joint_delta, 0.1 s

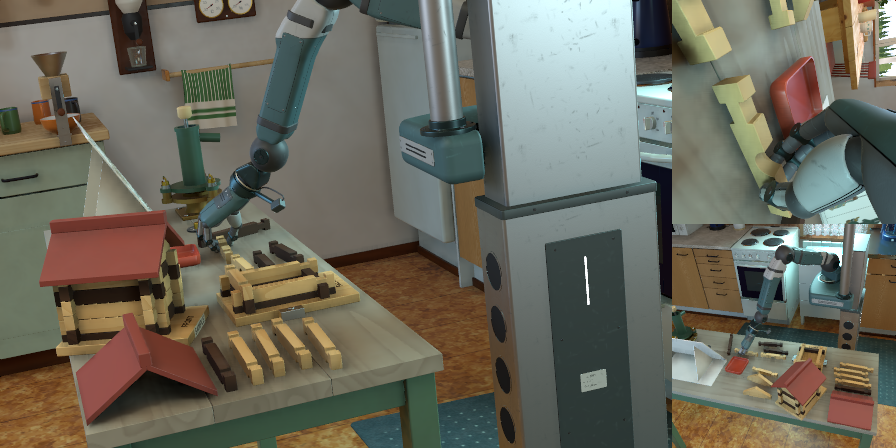R joints -54 59 96 -21 -50, 450 519 21, 55 -4 -83, -2 100 -6, 12, tips 16 33 124, 24 60 125, 6 59 126. Torso joints 657. Base. Camera -1609 733 550, 95 -21 -24, -24 -96 -11

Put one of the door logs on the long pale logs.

R503499502499498488t501511497i499495498m500495498 B500500500
